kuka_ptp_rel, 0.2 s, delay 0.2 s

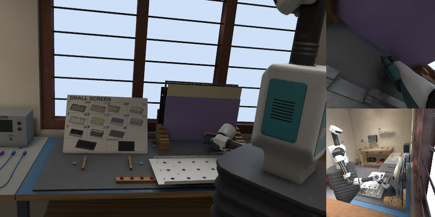R joints 7 20 81 -14 -57 52, 482 -455 824, 10 -10 -99, 71 -69 14, 29, tips 55 104 74, 26 143 96, 5 153 102, -17 145 98, -39 122 85. Torso joints 417. Base. Camera -247 823 1433, 64 -73 -25, -74 -67 8

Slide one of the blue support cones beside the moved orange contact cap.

PTP_REL {A1 2.47, A2 2.12, A3 -4.75, A4 2.62, A5 2.71, A6 -1.43}
GRIP(29.0)
